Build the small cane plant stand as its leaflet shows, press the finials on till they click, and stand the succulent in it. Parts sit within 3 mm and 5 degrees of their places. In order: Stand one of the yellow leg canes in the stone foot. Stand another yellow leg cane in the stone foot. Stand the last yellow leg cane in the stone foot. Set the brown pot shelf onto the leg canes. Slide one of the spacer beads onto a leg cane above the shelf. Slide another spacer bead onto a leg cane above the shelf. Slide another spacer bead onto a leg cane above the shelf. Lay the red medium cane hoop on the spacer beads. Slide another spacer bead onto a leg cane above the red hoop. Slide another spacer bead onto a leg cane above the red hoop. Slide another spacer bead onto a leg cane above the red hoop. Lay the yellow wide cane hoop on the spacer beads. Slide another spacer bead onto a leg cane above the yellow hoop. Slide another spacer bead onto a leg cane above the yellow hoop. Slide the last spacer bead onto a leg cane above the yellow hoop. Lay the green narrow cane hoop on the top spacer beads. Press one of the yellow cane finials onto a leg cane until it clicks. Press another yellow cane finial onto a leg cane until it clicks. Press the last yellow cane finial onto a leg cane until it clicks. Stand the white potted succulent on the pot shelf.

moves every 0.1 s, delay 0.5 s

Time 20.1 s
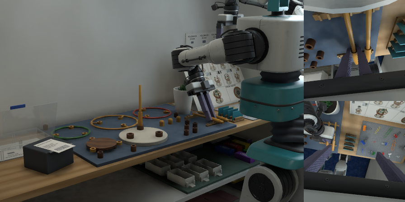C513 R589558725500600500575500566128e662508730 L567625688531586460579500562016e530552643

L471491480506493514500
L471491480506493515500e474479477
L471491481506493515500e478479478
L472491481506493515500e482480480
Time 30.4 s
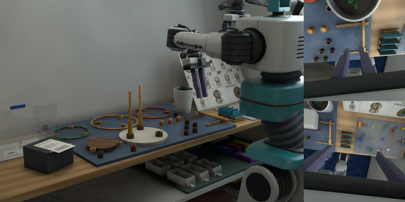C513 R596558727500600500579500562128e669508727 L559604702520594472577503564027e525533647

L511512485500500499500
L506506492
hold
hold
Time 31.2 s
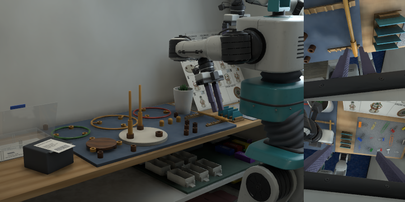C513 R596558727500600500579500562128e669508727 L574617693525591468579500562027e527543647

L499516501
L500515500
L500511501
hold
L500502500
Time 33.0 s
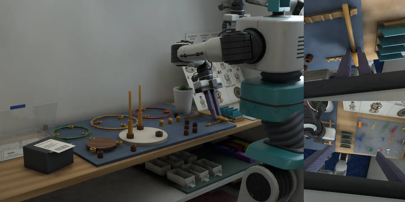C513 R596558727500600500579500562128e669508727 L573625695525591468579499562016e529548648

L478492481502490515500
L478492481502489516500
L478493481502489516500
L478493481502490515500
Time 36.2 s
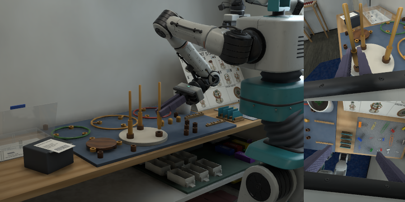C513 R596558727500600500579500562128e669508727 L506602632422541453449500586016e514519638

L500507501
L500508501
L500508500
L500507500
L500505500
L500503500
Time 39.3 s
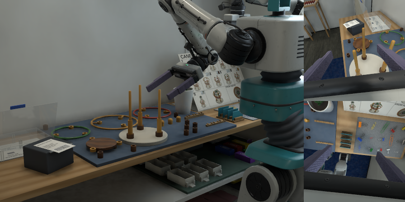C513 R596558727500600500579500562128e669508727 L505581632425546453446498584128e517495629

L488501493513491490500
L486502492513492490500
L476504488512493490500e484522441
L465506483512492490500e484537435
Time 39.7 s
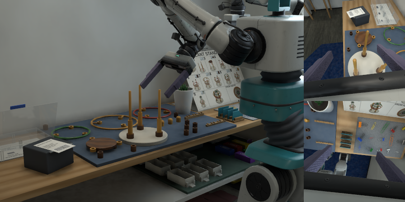C513 R596558727500600500579500562128e669508727 L501579629440566455435492576128e506491610

L458513481511492491500e487547439
L457520481510493492500e493548450
L459529484510494493500e499542460
L462536487510494493500e502537469
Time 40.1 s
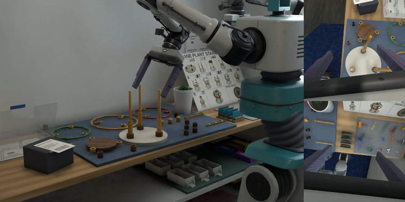C513 R596558727500600500579500562128e669508727 L496580626458583463424490565128e498494587

L466541490510493492500e503529478
L469543492511493492500
L472544494511493492500
L475543495510494493500
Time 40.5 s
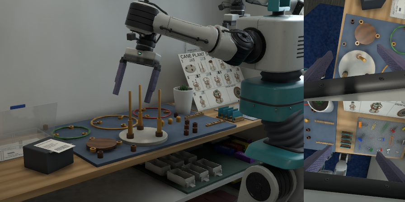C513 R596558727500600500579500562128e669508727 L479585618475594475416493554128e492512561

L481534497508495495500
L488522499505497497500
L495510501503499499500
hold
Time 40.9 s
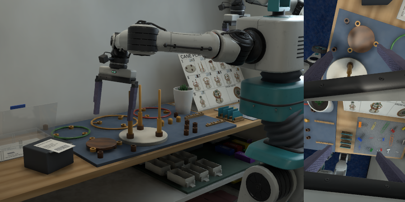C513 R596558727500600500579500562128e669508727 L464602614490599488410496544128e493525551

L500500500
hold
L500501500
L500506501
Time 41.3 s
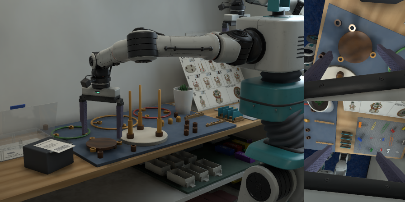C513 R596558727500600500579500562128e669508727 L455617612500600499407500537128e493529551

L501512501
L500516501
L500516500500501501500
L500513500
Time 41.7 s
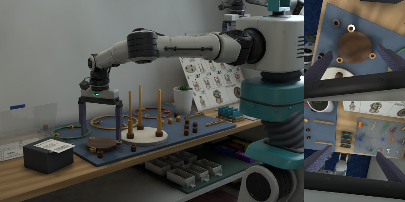C513 R596558727500600500579500562128e669508727 L455618612500600500407500537128e493529550

L500510501
L500506500
hold
hold
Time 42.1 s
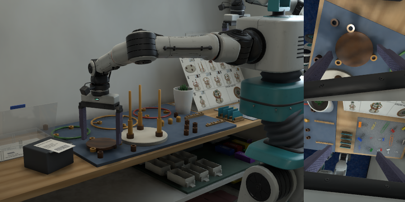C513 R596558727500600500579500562128e669508727 L455623612500600500407500537128e492530552

L501499500500500500460
L500500500500500500460
L500500500500500500460
hold
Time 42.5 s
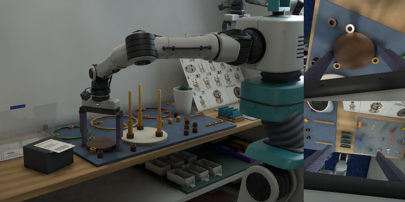C513 R596558727500600500579500562128e669508727 L455627612499600500407499538128e492531553

L500500501500500500460
L500500501500500500490
L500499500500500500490
L500493499500500500490
L500486500
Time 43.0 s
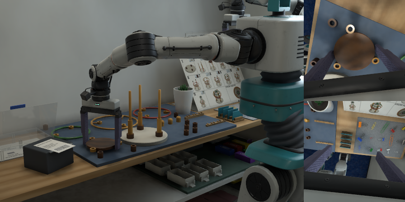C513 R596558727500600500579500562128e669508727 L455627612499600500407499538111e492531553

L501479501500501500500
L502473501500503500500
L503464501500505499500
L505456503500507499500
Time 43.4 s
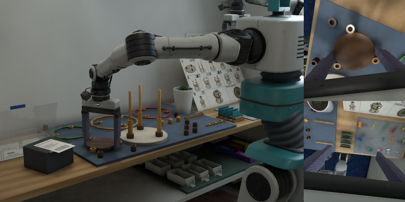C513 R596558727500600500579500562128e669508727 L455627612499600500407499538110e492531553

L507452504499508500500
L509451506499509500500
L510451507499510499500
L512452509500510499500
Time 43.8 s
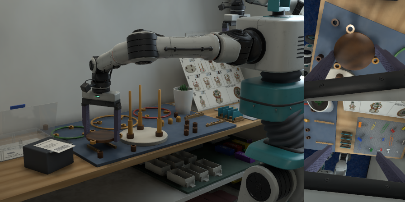C513 R596558727500600500579500562128e669508727 L455618612499600500408499540110e493530550

L514453512500509500500
L517456515499508500500
L522462520499508500500
L528469525500508499500e496482518
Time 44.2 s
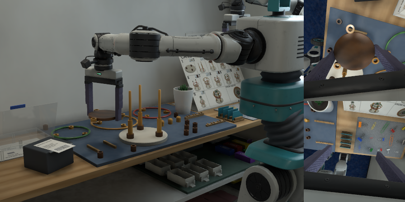C513 R596558727500600500579500562128e669508727 L458597614499600500414499550110e494527547

L533477528500509499500e497482518
L537484529500509499500e497484519
L539492527500507499500
L538497524501505500500
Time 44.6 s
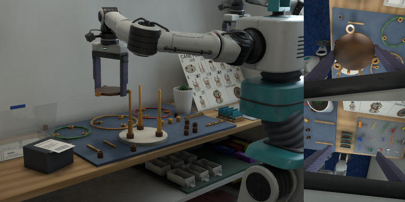C513 R596558727500600500579500562128e669508727 L464577619499600500421499562110e493523551

L529501517501503500500
L519502510500502499500
L508502505
L502500502
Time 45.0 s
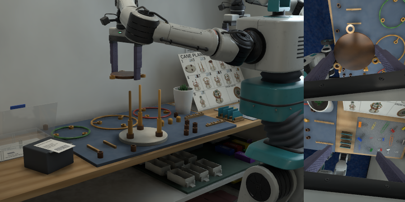C513 R596558727500600500579500562128e669508727 L479566631499600500430500572110e492515559

hold
hold
L500507500
L500516500
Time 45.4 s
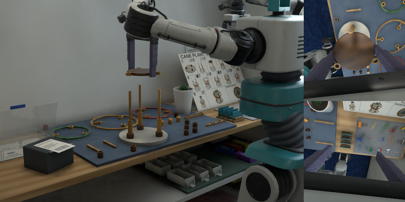C513 R596558727500600500579500562128e669508727 L492566638499600500435500576110e491513564

L499523500501500500500
L499525499
L500521499
L500515500
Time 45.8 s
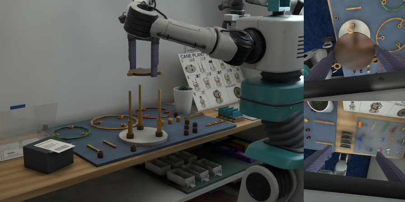C513 R596558727500600500579500562128e669508727 L492566639500600500435500576110e491512565

L500511500e500501500
L500509500e501498499
L500507500e500501499
L500506500e499503501
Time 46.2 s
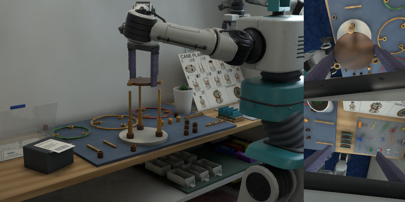C513 R596558727500600500579500562128e669508727 L492576638500600501435499576110e490516563

L500504500e500500500
Le500501499
hold
hold
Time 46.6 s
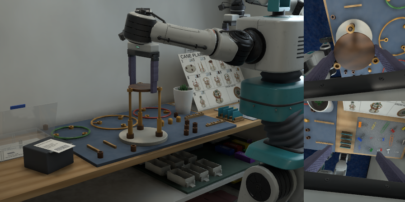C513 R596558727500600500579500562128e669508727 L492581638500600501435499576110e490517563

L500507500
L500515500
L500524500
L500530500
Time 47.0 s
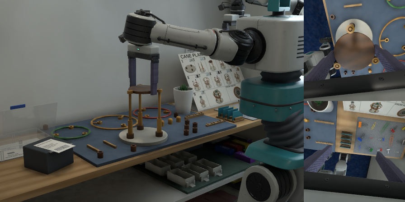C513 R596558727500600500579500562128e669508727 L492582639500600501435499576110e490518563

L500533500
L500532500
L500529500e499504501
L500524500
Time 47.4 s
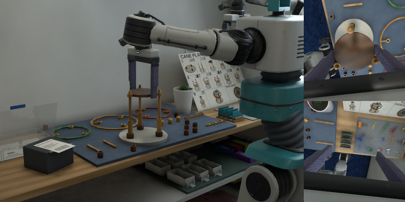C513 R596558727500600500579500562128e669508727 L492587639500600501435499576110e490519563

L500516500
L500511500500500500514
L500505500
hold
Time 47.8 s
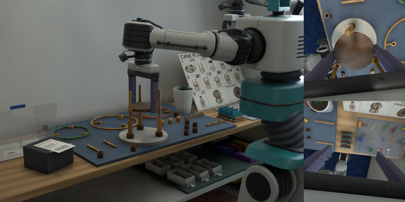C513 R596558727500600500579500562128e669508727 L492601638500600500435500576110e489523564

hold
L500499500
L500493500
L500487499
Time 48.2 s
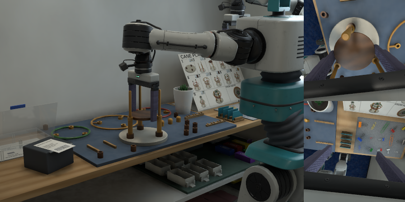C513 R596558727500600500579500562128e669508727 L492608639500600501435499576110e489524565

L503483494500502500500
L508483486500504500500
L518484476500507500500
L528485469500510500500
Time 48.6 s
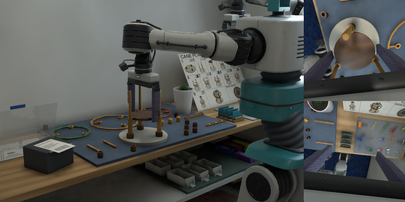C513 R596558727500600500579500562128e669508727 L492607638500600501435499576124e489524565

L533489475499513500500
L535495486499516500500
L538500500499518499500
L539505509499518499500e492490523
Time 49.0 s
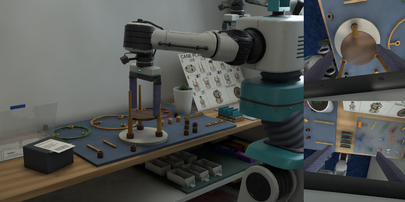C513 R596558727500600500579500562128e669508727 L495600634500600501438499578124e490524560

L536511516499518499500e490487535
L532517521499517499460e490489543
L529523526500511499460
L526528530500505499460
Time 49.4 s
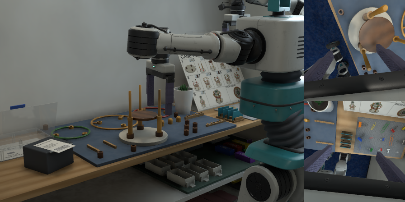C513 R596558727500600500579500562128e669508727 L509596625499600501456498590124e493526551

L522532532501503499460
L517532531501502500460
L511525523501500500460
L506517515501500500460
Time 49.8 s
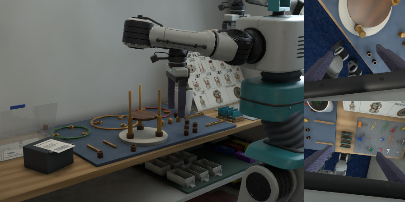C513 R596558727500600500579500562128e669508727 L524602633499600499481500598124e489521566

L501508507501500500480
L500502502
hold
hold
